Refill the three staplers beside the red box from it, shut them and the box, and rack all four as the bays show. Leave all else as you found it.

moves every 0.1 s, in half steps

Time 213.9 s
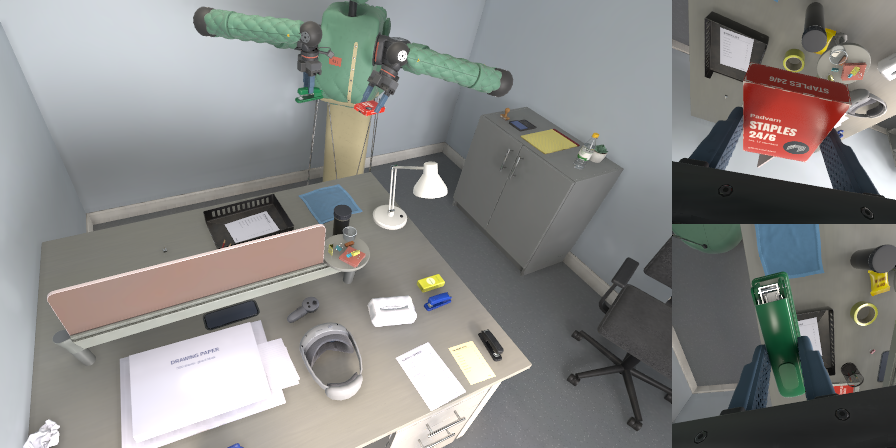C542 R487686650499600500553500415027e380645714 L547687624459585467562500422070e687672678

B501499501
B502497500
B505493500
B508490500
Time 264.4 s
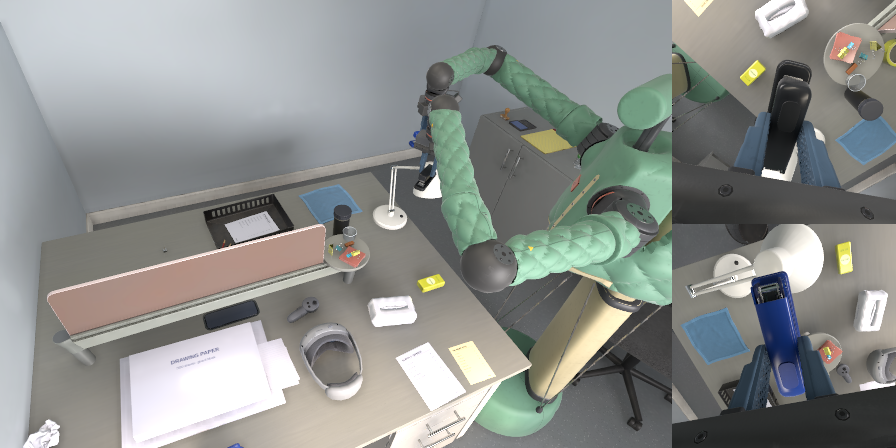C542 R596689583500600500537500407027e678651678 L588689524500600500415500553027e600662402

B502485503
B503480504
L504496509499500502500 B504474505
B504469506
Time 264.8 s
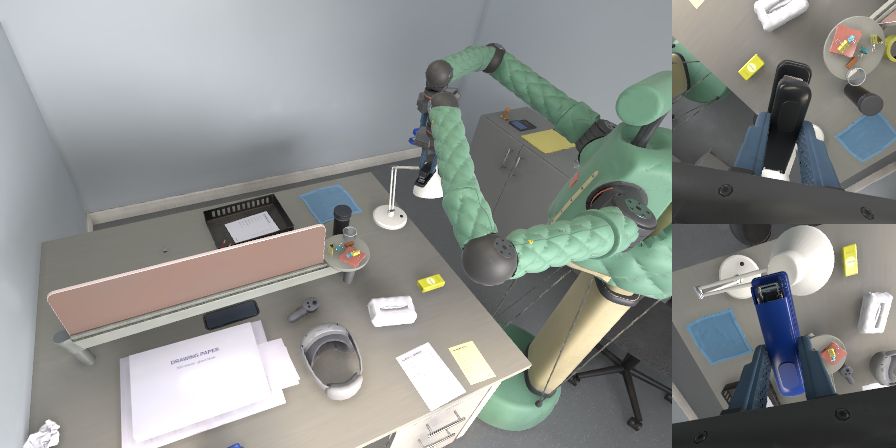C542 R597689590500600500538500407027e679651686 L589690531500600500414500552027e602662410

B505465507
B506460508
L504496498 B507455509
B507451510
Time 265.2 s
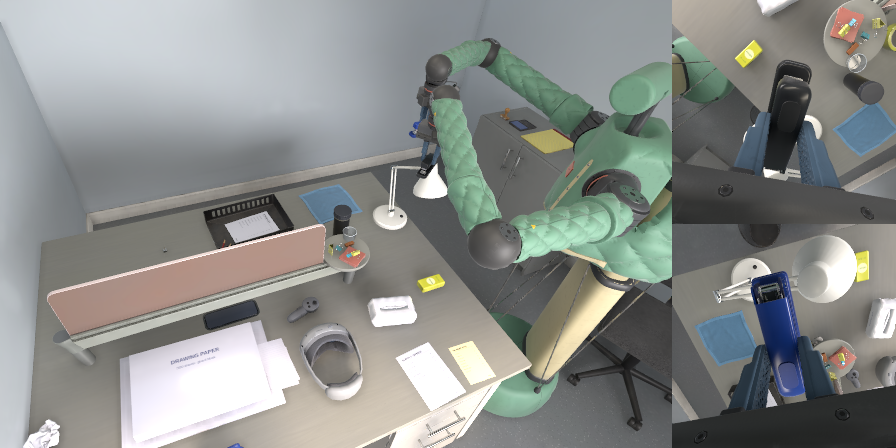C542 R599688602500600500540500408027e677651700 L593689543500600500413500549027e609662422

B508448511
B509444511
B509441511
B509438512
